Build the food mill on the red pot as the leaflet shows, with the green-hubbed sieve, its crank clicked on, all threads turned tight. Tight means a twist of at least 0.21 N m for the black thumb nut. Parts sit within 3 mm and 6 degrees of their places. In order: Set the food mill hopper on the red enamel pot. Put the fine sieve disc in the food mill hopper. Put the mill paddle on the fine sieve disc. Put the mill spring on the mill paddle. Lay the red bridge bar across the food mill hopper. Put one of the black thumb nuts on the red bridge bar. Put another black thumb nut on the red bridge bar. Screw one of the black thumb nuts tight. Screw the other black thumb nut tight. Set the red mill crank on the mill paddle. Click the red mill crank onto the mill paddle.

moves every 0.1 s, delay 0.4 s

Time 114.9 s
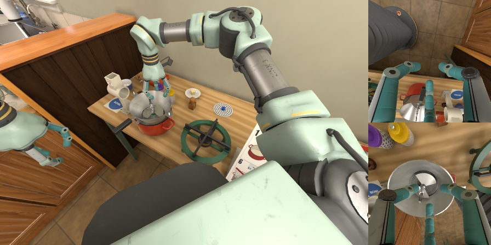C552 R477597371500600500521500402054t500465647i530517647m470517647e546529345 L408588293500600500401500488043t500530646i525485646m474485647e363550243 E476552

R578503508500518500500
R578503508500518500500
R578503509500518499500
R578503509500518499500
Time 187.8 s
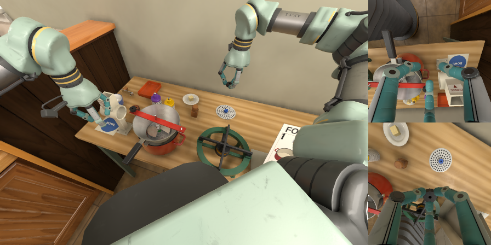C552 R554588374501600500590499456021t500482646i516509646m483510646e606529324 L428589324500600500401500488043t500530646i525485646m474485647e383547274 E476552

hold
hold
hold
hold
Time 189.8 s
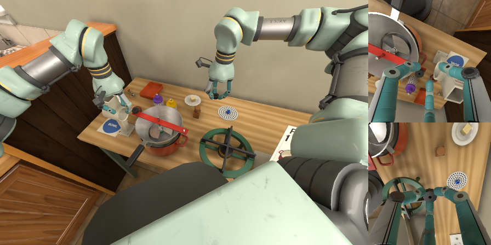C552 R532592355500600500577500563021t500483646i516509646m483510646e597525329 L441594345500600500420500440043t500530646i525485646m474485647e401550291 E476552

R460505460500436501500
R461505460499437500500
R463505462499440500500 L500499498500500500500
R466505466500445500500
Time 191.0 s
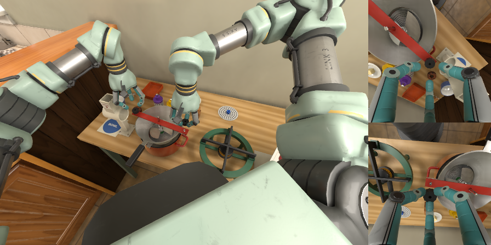C552 R502597326500600500427500569021t500483646i516509646m483510646e568519339 L447596352500600500435500424043t500530646i525485646m474485647e409551295 E476552

R500501498
R500503497 L499499498
R500505497
R500506497
R500506498
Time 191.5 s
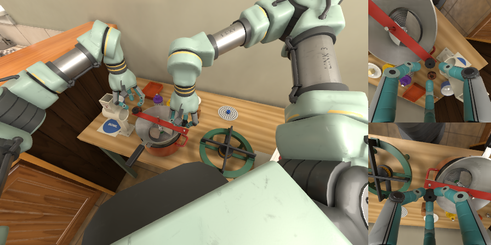C552 R502597326499600500426500567021t500483646i516509646m483510646e568519339 L447596352500600500435500424043t500530646i525485646m474485647e409551295 E476552

R500507498
R500507499
R500507498
R499507498
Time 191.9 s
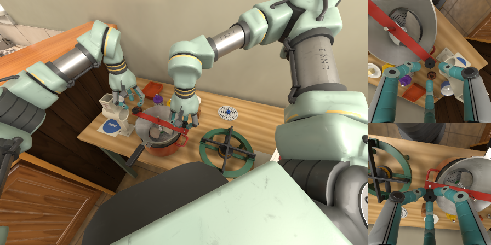C552 R502599326499600500426500567021t500483646i516509646m483510646e568520340 L447596352500600500435500424043t500530646i525485646m474485647e408551295 E476552

R499506498
R499506499
R500506499
R500507499
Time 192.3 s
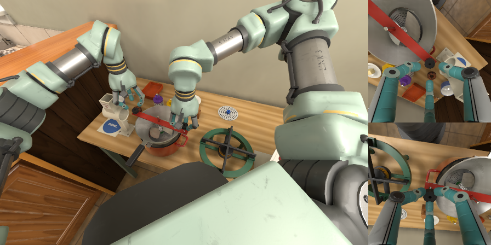C552 R502602326499600500426500567021t500483646i516509646m483510646e568522340 L447596352500600500435500424043t500530646i525485646m474485647e408551295 E476552

R500507498t499509497i487493494
R500507498
R499506498
hold
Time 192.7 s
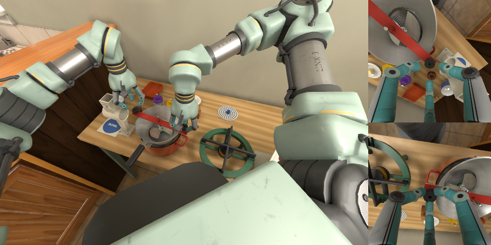C552 R502604326499600500426500567021t500483646i516509646m483510646e567523341 L447596352500600500435500424043t500530646i525485646m474485647e408551295 E476552

R499502498
hold
hold
hold
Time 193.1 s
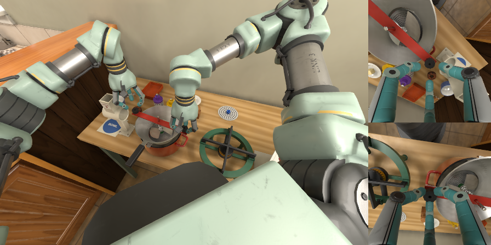C552 R502607326499600500426500567021t500482647i516509646m483510646e567525342 L447596352500600500435500424043t500530646i525485646m474485647e408551295 E476552

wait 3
R500500498
hold
hold
L500500499500494500500
R499500498500500499500 L500502499500487500500
L500503499500481500500
L500504498500477500500
Rt499509496i487495494 L499504498501476500500
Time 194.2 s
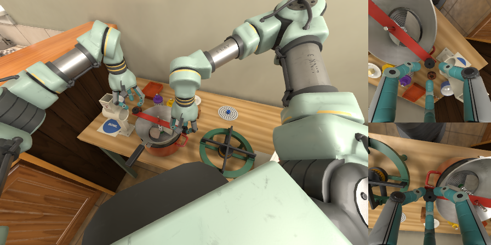C552 R502607326499600500426500567021t500483647i516509646m483510646e567525342 L447596352500600500436500423043t500530646i525485646m474485647e408551295 E476552

L499506498501475500500
L500511498501478500500
L500518498500481499500
L500522498
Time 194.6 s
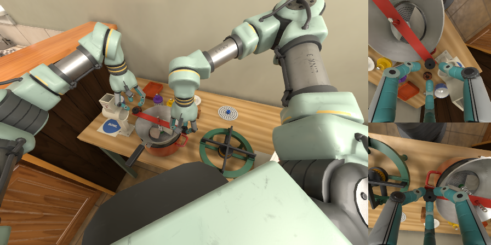C552 R502607326500600500426500567021t500483647i516509646m483510646e566525342 L447598353500600500454500411043t500530646i525485646m474485647e409553295 E476552

L499522498500493500500
L499515498
L499508498
hold
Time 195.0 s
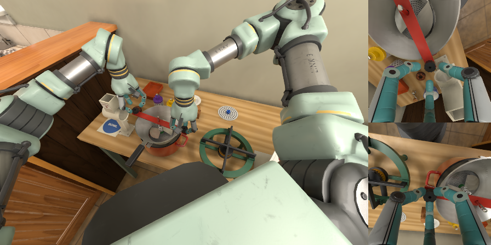C552 R502607326500600500426500567021t500483646i515509646m483510646e566525342 L447603353500600500474500404043t500530646i525485646m474485647e409558295 E476552

Lt500497500i497502500m504502500
Lt500496500i496502500m505503500
Li496502500
Lt500496501i496502500m505503500
